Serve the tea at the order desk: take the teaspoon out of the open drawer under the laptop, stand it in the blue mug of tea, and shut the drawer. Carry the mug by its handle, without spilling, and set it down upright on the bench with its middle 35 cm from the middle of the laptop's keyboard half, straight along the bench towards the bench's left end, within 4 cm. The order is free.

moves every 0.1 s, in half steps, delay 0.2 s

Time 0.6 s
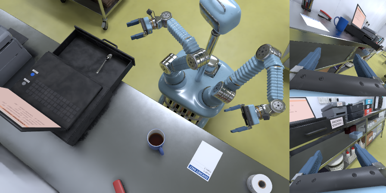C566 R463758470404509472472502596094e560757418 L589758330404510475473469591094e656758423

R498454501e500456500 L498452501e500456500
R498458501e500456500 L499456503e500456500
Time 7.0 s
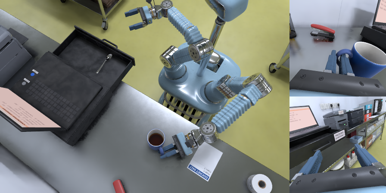C566 R462739470404509472472502596094e560736418 L504745287410525463462500592014e617729362

L458468514501502502500
L442470516501504502500
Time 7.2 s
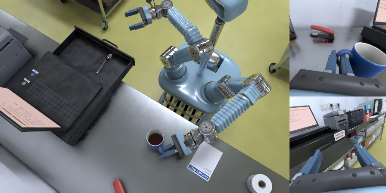C566 R462739469404509472472502596094e560736418 L503743287411525463462501592014e616729362

L426474520501506502500
L413482525501508502500
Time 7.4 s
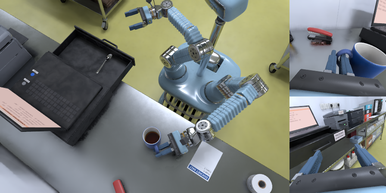C566 R462739470404509472472502596094e560736418 L498741288410525464463501593014e613729362

L405488527501508502500
L402494526501508502500
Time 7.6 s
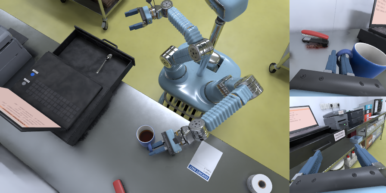C566 R462739469404509472472502596094e560736418 L490739290409525466465501594014e607730361

L402498526501510502500
L405504527502510504500
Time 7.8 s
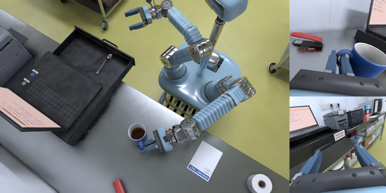C566 R462739469404509472472502596094e560736418 L480738292409525468468501595014e600731359

L417510523502508504500
L426514520501506502500
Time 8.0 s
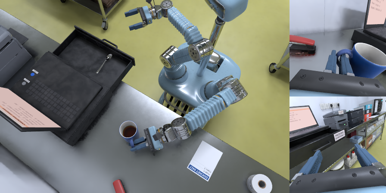C566 R462739470404509472472502596094e560736418 L470739294408525471471501596014e591734358

L444516515
L460516510501502502500
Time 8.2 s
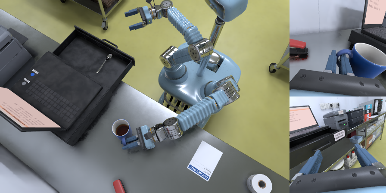C566 R462739470404509472472502596094e560736418 L462741297407525474473501596014e584737357

L479512507
L489508504
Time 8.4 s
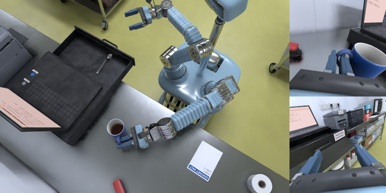C566 R462739470404509472472502596094e560736418 L456743298407525475474501597014e578740357

L496508502
L498508501500500500511
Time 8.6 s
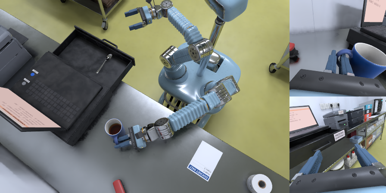C566 R462739470404509472472502596094e560736418 L454744298406524475474500597014e576741356

hold
hold
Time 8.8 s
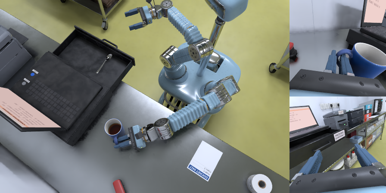C566 R462739470404509472472502596094e560735418 L454745298406524475475499597014e576742356

hold
hold
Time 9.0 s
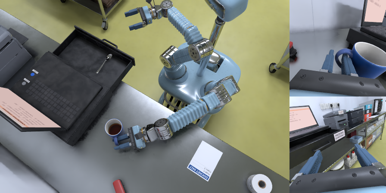C566 R462739470404509472472502596094e560736418 L454746298406524475475499597025e576742355

hold
L503498501
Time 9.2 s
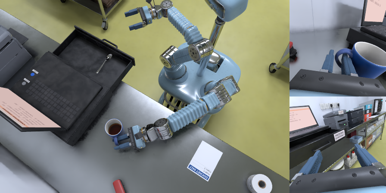C566 R462739470404509472472502596094e560736418 L454746298406524475475500597025e576742356

R500498500
R495494491501498497500 L508496502
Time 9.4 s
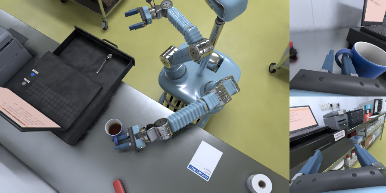C566 R462739470404509472472502596094e560736418 L454746298406524475475500597025e576742356

R489490481504494495500 L515496506
R480482463509488491500 L527496508
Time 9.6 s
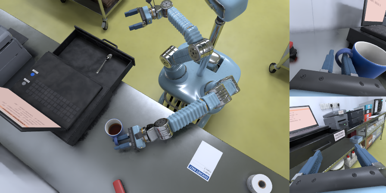C566 R462739469404509472472502596094e560736418 L454746298406524475475500597025e576742356

R470476446512484484500e483494498 L537496509
R459470429515480481500e476492497 L547496511
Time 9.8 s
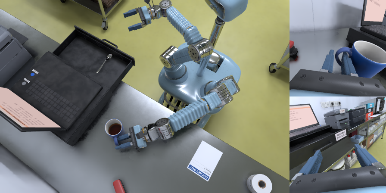C566 R460738467405512470470501595094e559736418 L455746299406524475474500597025e577741356

R453470418518476479460e470488503 L555496513501500497500
R449470411517474477460e465484508 L565494515502494495500
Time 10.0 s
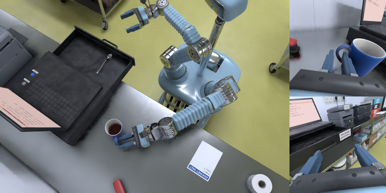C566 R457735461408519465464498593094e558735418 L459746300406524475474500597025e581739356

R449472411517476477460e462482509 L572492515504490491500
R449478411517476477461e457480512 L580490513507484487500
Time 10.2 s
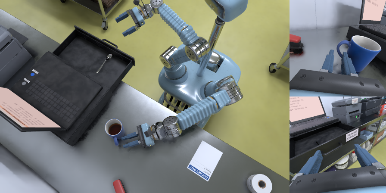C566 R452733452413529459456496590086e555734418 L465746301407525475474500597025e587736357

R449484411517474477500e451480515 L590486510509478484500
R449490411517474477500e445480516 L597484511511474483500
